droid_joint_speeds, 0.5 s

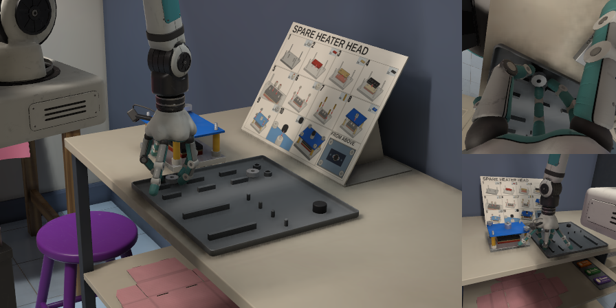R joints -11 42 128 -1 11 49, 430 74 21, 0 0 -100, 80 -61 0, 33, tips 0 -25 146, 112 -36 130, 14 20 147, -14 20 147, -113 -37 129. Torso joints 780. Base. Camera -484 -1125 645, 63 69 -36, 74 -67 1

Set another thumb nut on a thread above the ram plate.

[0.00, 0.00, 0.00, 0.00, 0.00, 0.00, 0.87, 0.000, 0.015, 0.000, -0.002, 0.001, 0.002, -0.009, -0.012, 0.000, 0.009, -0.013, 0.000, 0.000, 0.000, 0.000, 0.000, 0.000, 0.000, 0.000]
